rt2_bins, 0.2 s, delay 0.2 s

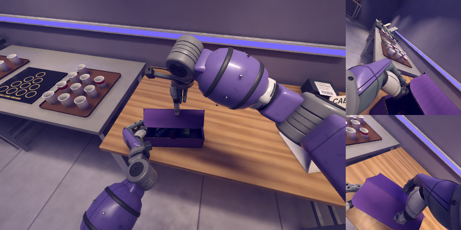R 506 -14 210, -22 0 -98, 98 -4 -22, 63, tips 15 8 124, 21 86 125, 4 86 125, -12 86 121. L 500 118 120, 90 -34 -28, -35 -94 0, 0, tips 15 -36 125, 20 -50 125, 4 -50 124, -13 -49 120. Base. Head 0 49. Camera 138 1 589, 65 0 -76, 0 -100 0

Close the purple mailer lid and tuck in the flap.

0 128 128 128 128 128 128 89 128 128 128 128 128 128 128 128 128 128 128 128 128 128 128 128 128 128 255 128 128 128 128 128 128 128 128 128 128 128 128 128 128 128 128 128
